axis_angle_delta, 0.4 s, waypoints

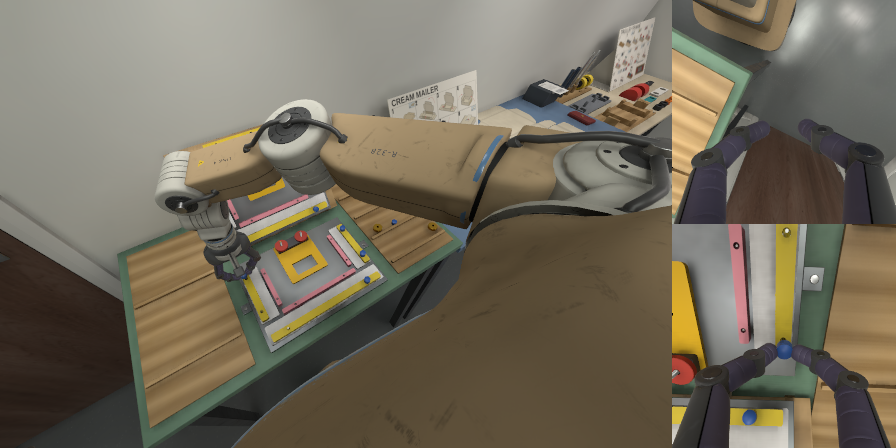R 446 -87 54, 0 0 -100, 19 98 0, 11, tips 0 -14 146, 0 14 146. L 296 299 150, 0 0 -100, -37 93 0, 26, tips 0 21 146, 0 -21 147. Base. Head -43 52. Camera 73 -49 634, 45 -42 -79, -68 -73 0

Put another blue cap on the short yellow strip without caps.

right position: 0.0 -0.1 -0.9; rotation: 0.20 -0.55 0.81 0.1; gripper: 0.0; thumb: 0.0 0.7 -0.3; index: 0.0 -1.1 -0.4
left gripper: 2.6; thumb: 0.0 0.0 0.0; index: 0.0 0.0 0.0
base: 0.0 0.0 0.0
head: 0.2 0.0
